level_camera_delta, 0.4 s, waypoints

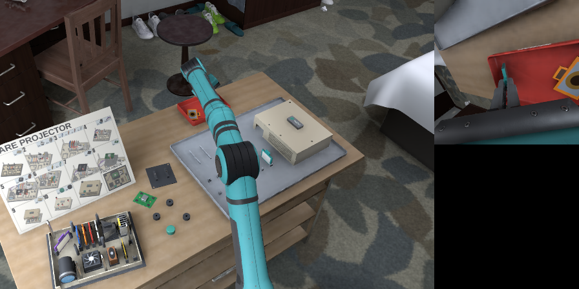R 54 1161 1407, 41 87 28, -72 50 -49, 5. Camera 1216, 4 72 70, 100 -6 0

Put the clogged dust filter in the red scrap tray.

R500501500500500500540
